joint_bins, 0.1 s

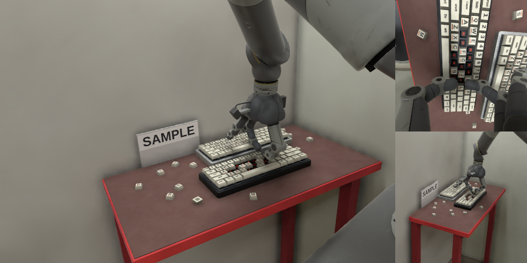R joints -9 48 -50 107 39 55 -71, 545 -258 60, 8 -1 -100, 97 -21 8, 14, tips 0 -19 158, 30 118 163, 0 18 160, -30 125 157. Torso joints 745. Camera 44 319 443, 75 -55 -38, -61 -79 -8

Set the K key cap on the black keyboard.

119 123 126 133 126 127 134 48 128 128 128 128 127 129 128 128 128 128 128 128 128
